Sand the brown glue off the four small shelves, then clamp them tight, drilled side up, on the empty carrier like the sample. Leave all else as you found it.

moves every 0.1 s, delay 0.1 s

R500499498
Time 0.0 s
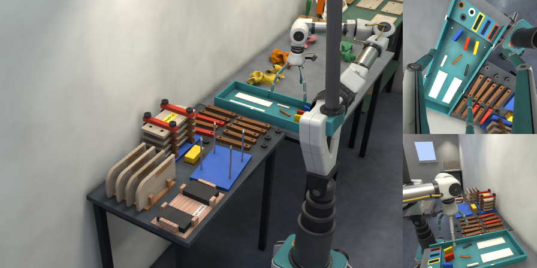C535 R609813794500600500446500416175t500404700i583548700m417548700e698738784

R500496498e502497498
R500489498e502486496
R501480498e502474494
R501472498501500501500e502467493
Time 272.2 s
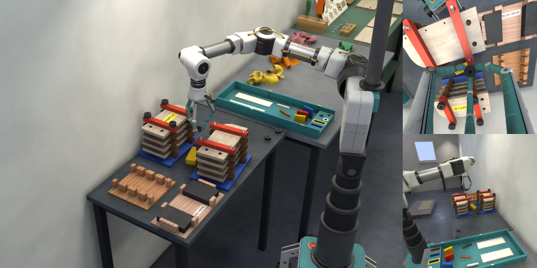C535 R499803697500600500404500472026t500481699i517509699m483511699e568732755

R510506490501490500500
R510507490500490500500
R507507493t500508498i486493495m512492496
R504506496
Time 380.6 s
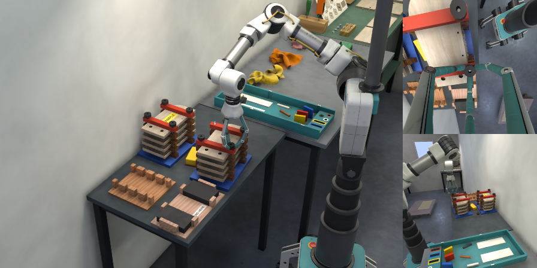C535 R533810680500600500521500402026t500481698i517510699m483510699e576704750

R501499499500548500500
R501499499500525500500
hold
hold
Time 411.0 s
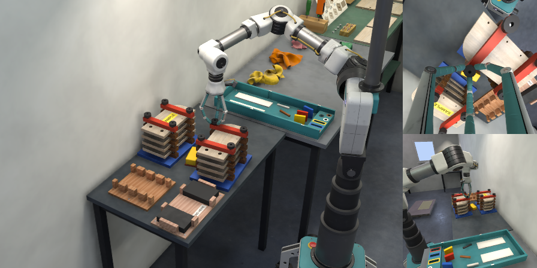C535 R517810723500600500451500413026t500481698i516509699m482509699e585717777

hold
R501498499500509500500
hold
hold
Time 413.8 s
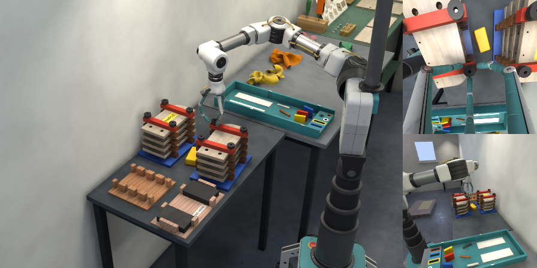C535 R517810724500600500442500581040t500473699i523513699m477513699e584732782

R501499499501426500500
R501499498501426500500
R501499498501425500500
R501499498500430500500
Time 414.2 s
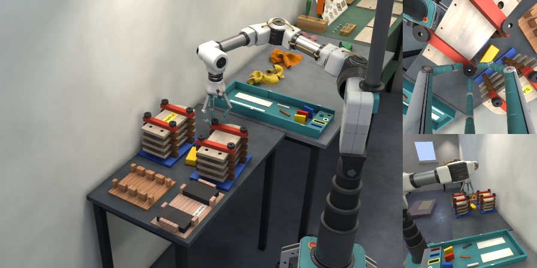C535 R517810724500600500400500506040t500473699i523513699m477513699e584734782

R501499499500450500500e500503502
hold
hold
R501498498500498500500
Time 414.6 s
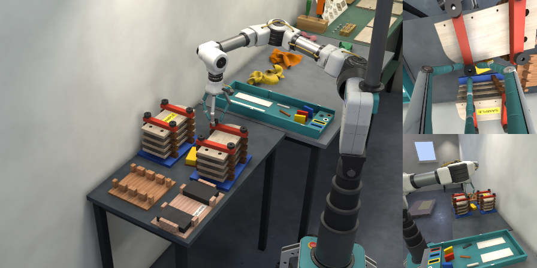C535 R517810724500600500407500463040t500473699i523513699m477513699e584735782

hold
hold
R501499499500503500500t500502500i498499500m502499500
R501499499500509500500t500507500i493496500m507496500
R501499499500529500500t500511500i490494500m510494500
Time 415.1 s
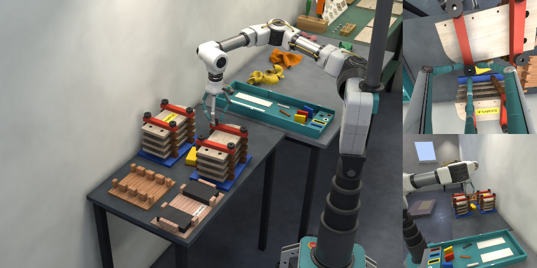C535 R517810724500600500407500464038t500475699i522513699m478512699e584734782

R501499498500551500500t500506500i495497500m504498500
R500499498500566500500t500503499i494497498m504497498e501496500
R500499498500572500500t500509496i486493494m512493494
R500499499500573500500t500515494i479489491m519488491
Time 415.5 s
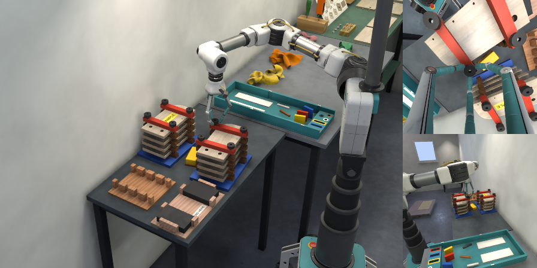C535 R517810724500600500403500523028t500479699i518510700m483510699e584733782

R501499499500574500500i481490493m519489493
R501498498500574500500m518490493e501493499
R500498498500574500500
R500498498500574500500i482490493
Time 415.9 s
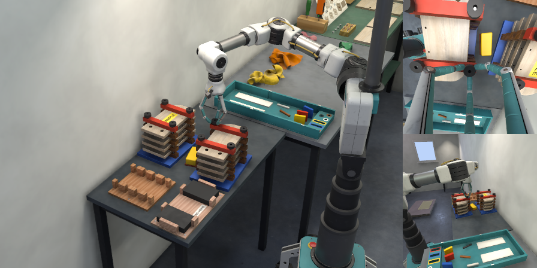C535 R517811724500600500456500590026t500480698i517509699m484509698e584731781

R500498499500575501500
R500498499500575501500
R500498499500575500500e501492499
R500498499500574500500
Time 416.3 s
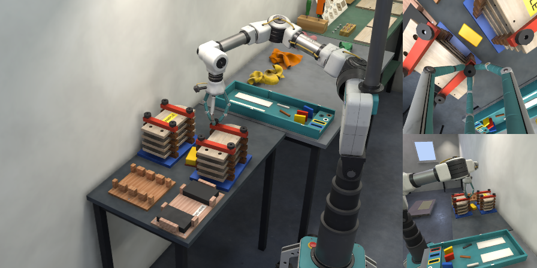C535 R517811724500600500543500590026t500480698i516510699m483510699e585729781

R500498499500574500500
R500498499500574500500
R500498499500574500500
R500498499500574500500e501492498
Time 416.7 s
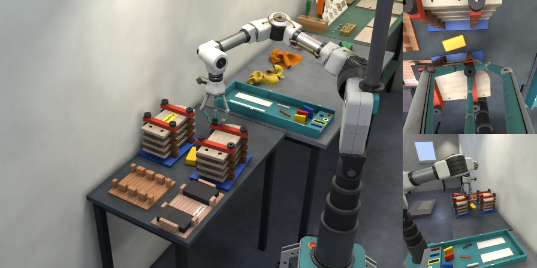C535 R517811724500600500597500524026t500481698i517510699m483510699e585727780

R500498499500575501500t500513497m518488493
R500498499500575500500
R500498499500574500500
R500498499500574500500
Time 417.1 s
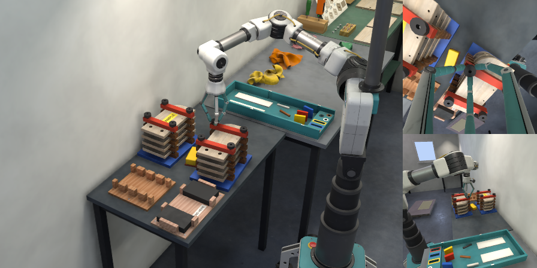C535 R517811723500600500579500439026t500481698i517510699m484510699e585723779

R500498499500574500500t500512496i480489492m517487493e502488497
R500498499500574500500
R500498499500574500500
R500498499500575500500
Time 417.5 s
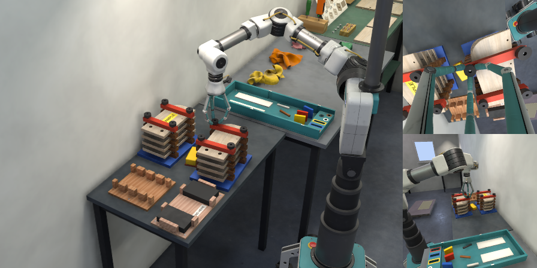C535 R517811723500600500503500400026t500480698i517510699m484509698e585719778

R501498499500571500500
R501498499500550500500
R501498499500526500500
hold
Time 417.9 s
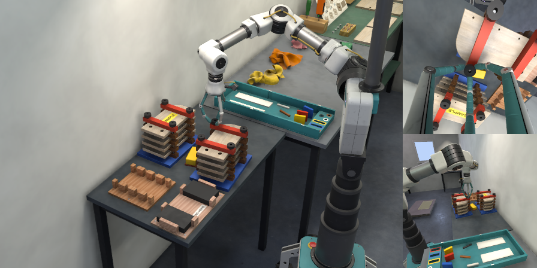C535 R517811724500600500435500424026t500480698i517509699m484509698e585717777

hold
hold
R501497499500497500500t500510497i485493495m512491496
R501497499500491500500t500504499i495498499m504497499
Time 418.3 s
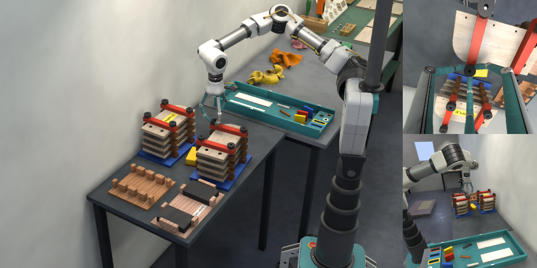C535 R517811724500600500432500427026t500480698i517509699m484509698e585717777

R501498499500471500500t500499500i501500500m500501500
R501498499501449500500t500499500i501500500m499501500
R501498499501434500500t500498500i502500500e500510505
R501498500501428500500t500498500m499501500
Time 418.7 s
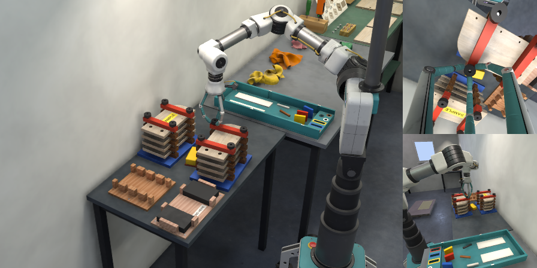C535 R517810724500600500466500406031t500478699i519512699m482510699e585719778

R502499500500427500500t500497500i503500499m498501499
R501499499500426500500t500499500
R501500499500426500500e499512504
R501499498500426500500i501501500m498501500
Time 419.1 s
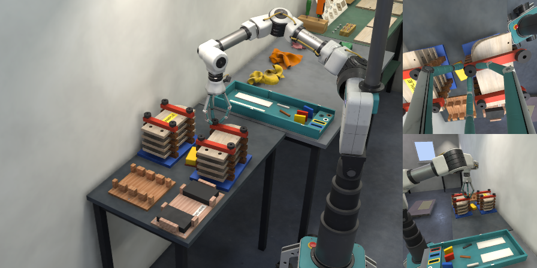C535 R517810724500600500550500414035t500476699i522512699m480511698e585723779

R502499498500426500500t500499501i501501501m498502501
R501499499500426500500t500498501m498502501e500508503
R501499499501425501500
R501499499501425501500t500499500i500501500m499501500
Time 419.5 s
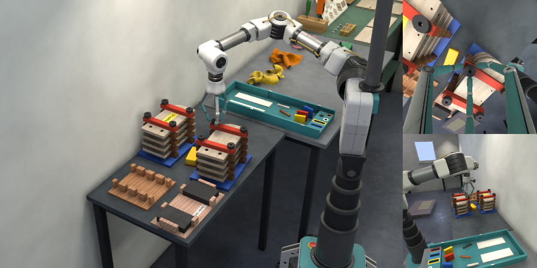C535 R517810724500600500599500485039t500474700i523513699m478513699e585726780

R501499498500426500500t500499500
R500499499500426500500
R500499499500426500500e500507502
R501499499500426500500
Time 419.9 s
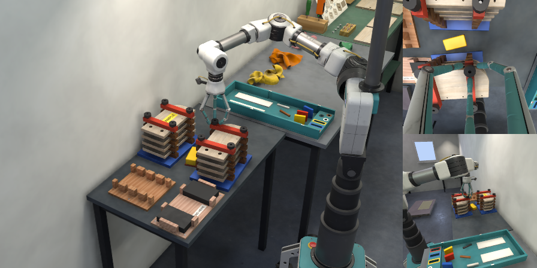C535 R517811724500600500574500568041t500473700i523513699m477513699e585729781

R501498499500426500500
R501498499500426500500
R501499499500426500500
R501499498500426500500e500507502
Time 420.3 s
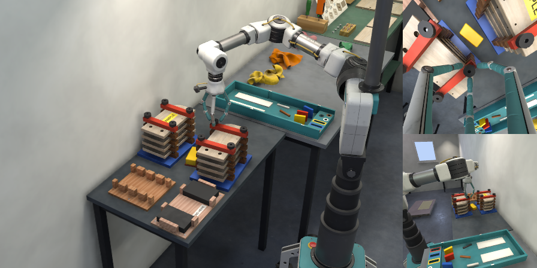C535 R517810724500600500494500600041t500473700i523513699m477514699e584731782

R501499498500426501500
R501498498500425501500
R502499499501425500500
R501499499501426500500e499506500
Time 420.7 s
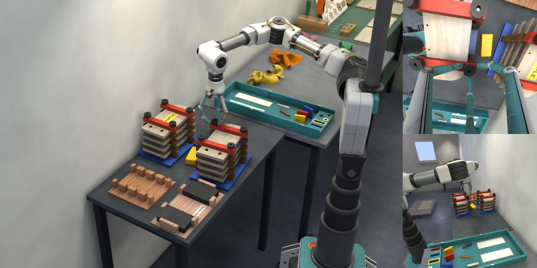C535 R517810724500600500418500558041t500473700i523513699m477514699e584734782

R500499499501426500500
R500499498500430500500
R501499498500450500500
hold
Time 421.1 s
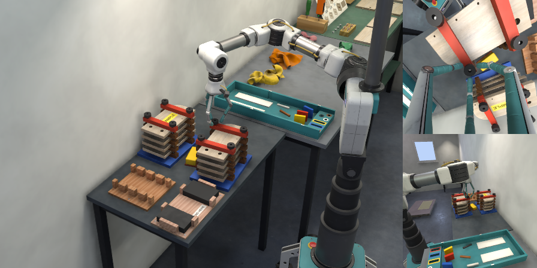C535 R517810724500600500403500476041t500473700i523513699m477514699e584735782

hold
hold
hold
R501499499500502500500t500503500i498499500m502499500
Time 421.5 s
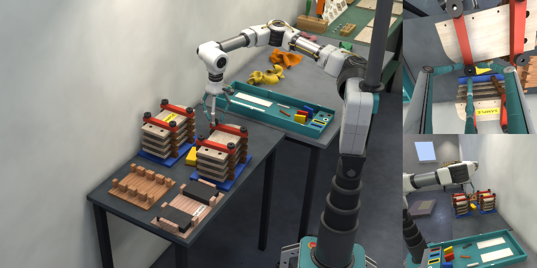C535 R517810724500600500407500463041t500473700i523513699m477514699e584735782

R501499499500508500500t500509500i493496500m506496500
R501499499500529500500t500512500i490494500m510494500
R501499499500550500500t500505500i491495500m509495500
R500499499500565500500i498499499m500499500
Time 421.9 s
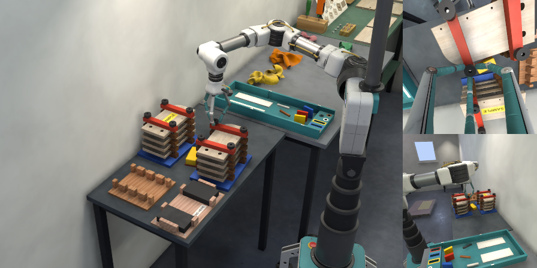C535 R517810724500600500400500491028t500480701i519511701m483510700e584735782

R500499499500571500500t500510496i489494495m508495496
R501499499500573500500t500518494i480489492m517490493e502489499
R501499499500573500500t500522492i474486490m523487490
R500498499500573500500i475486490
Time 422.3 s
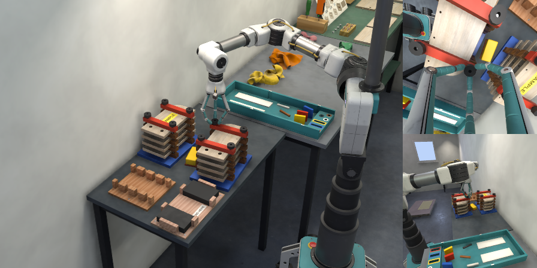C535 R517811724500600500428500569026t500481699i517510699m484509699e584733782

R500498499500574500500
R500498499500574500500
R500498500500574501500m523487491e502492500
R500498500500573501500
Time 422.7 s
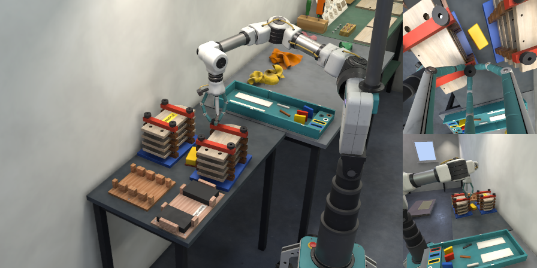C535 R517811723500600500508500600026t500481699i517510699m483509699e584731781

R500498500500573500500
R500498500500573500500
R500498500500574500500
R501498500500574500500i477485490m524487490e501491498
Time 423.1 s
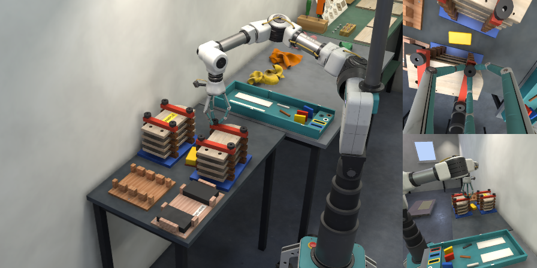C535 R517811723500600500582500558025t500481699i516510699m483509699e585729781

R501498500500574500500
R501498500500573500500
R501498500500571500500
R501498500500562500500
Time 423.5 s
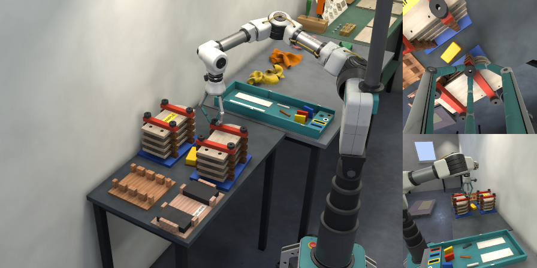C535 R517811723500600500597500475026t500482699i518509699m485511699e585725780

R501498500500551500500i475487490m521484490
R502498500501543500500
R502498500501538500500i472491490m518479491e500495498
R502498500500530500500t500519494i470494490
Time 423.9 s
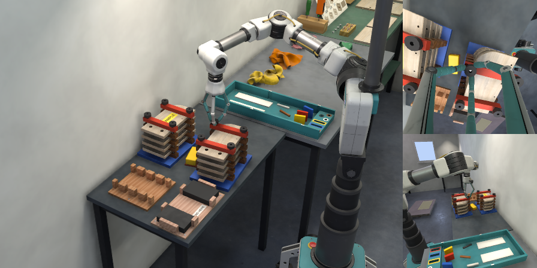C535 R516811723500600500568500427026t500482699i520505699m487513699e585724780

R502498500500522500500i470496490m517478491
R502498500500516500500
R501499499500496500500i469497490m517476491
hold
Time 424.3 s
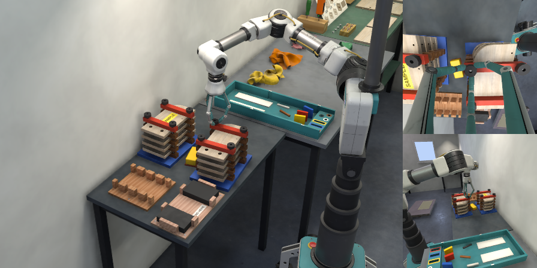C535 R517811724500600500554500416026t500482699i519508699m486513699e585723779

Rm516475491
hold
hold
R501499499500513500500t501520493i468491488m521475488
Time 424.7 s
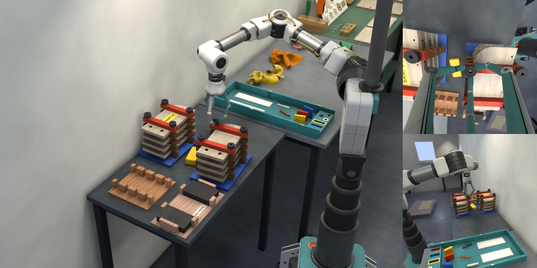C535 R517811724500600500560500420026t500482699i518509699m484511699e585724780

R501499499500524500500t501522492i466491487m523474487
R501499499500532500500i465491486m523473486
R501498499500535500500
R501498499500536500500
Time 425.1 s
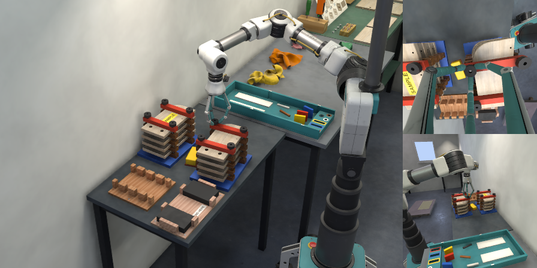C535 R517811724500600500532500405025t500482699i518509699m485512699e585723779

R502498499500534500500i465492486m522472487
R502498499501524500500
Rt501522492i464493486m521471487
R501499499500500500500
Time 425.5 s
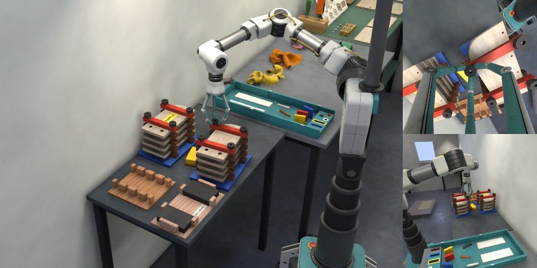C535 R517811724500600500503500400025t500482699i518508699m485512699e585722779

Rt501522492i464494486
hold
Rt501522492i463494486m521470486
hold
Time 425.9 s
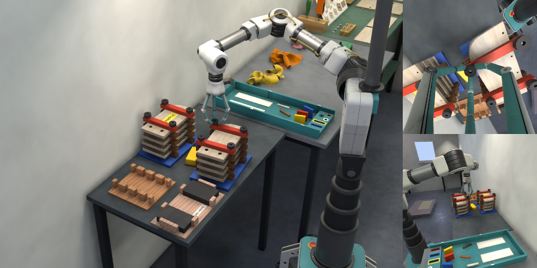C535 R517811724500600500506500400025t500482699i518509699m485511699e585722779

Rt501521493i466492487m522473487
Rt500510497i484496495m511488495
R501498498t500499500i500500501m500500501
R502498498i500501500m499500500
R502497498t500499500i500502500m498499500
R502492498t500499499i501502499m498499499
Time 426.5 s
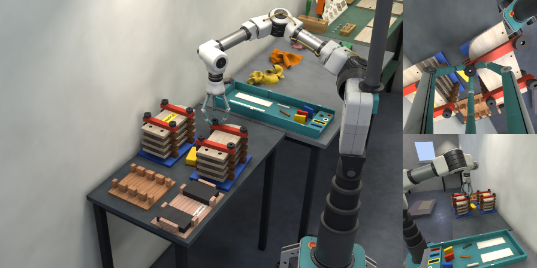C535 R517811724500600500506500400030t500480699i520509700m483514699e585722779

R502485498t500497500i502502500m497500500
R505475496t500491500i506504500m492502500
R510467493501500500500
R519465487i503503500m495501500
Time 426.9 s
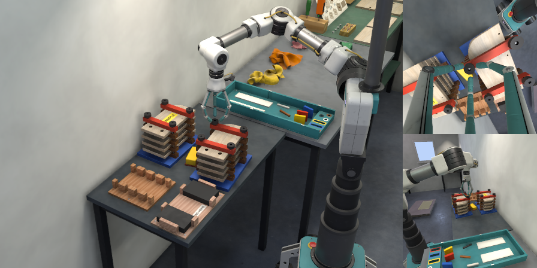C535 R518804723500600500505500400043t500472699i525513699m476515699e587719779

R529467479
R538472474i500501500
R544476470
R543479471e512484503
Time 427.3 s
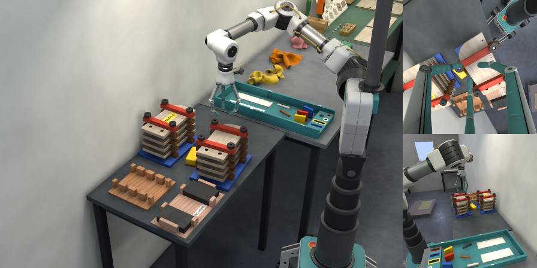C535 R530794715499600501505501400046t500470699i525514700m475515699e591712780

R538483475e509487501
R527488482e507490501
hold
hold
